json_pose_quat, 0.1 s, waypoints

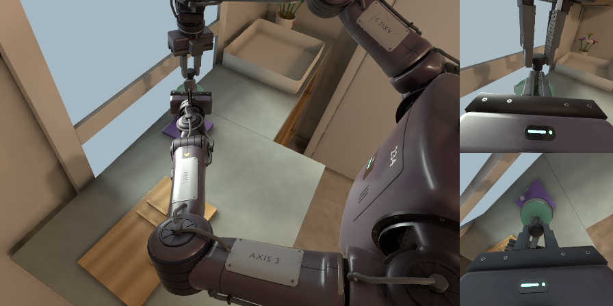R 646 -198 246, -1 0 -100, -56 -83 0, 27. L 645 -196 206, 55 -83 -9, -83 -56 0, 7. Base. Camera 269 407 757, 21 -60 -77, -88 -46 12
{"right": {"position": [0.646, -0.198, 0.246], "rotation": [0.000, -0.957, 0.291, 0.005], "gripper": 0.027}, "left": {"position": [0.645, -0.196, 0.206], "rotation": [0.317, 0.653, -0.347, 0.593], "gripper": 0.007}, "base": [0.000, 0.000, 0.000]}

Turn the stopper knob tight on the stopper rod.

{"right": {"rotation": [-0.004, -0.863, 0.506, 0.003], "gripper": 0.023}, "left": {"position": [0.644, -0.195, 0.205], "rotation": [0.318, 0.648, -0.350, 0.597], "gripper": 0.000}}
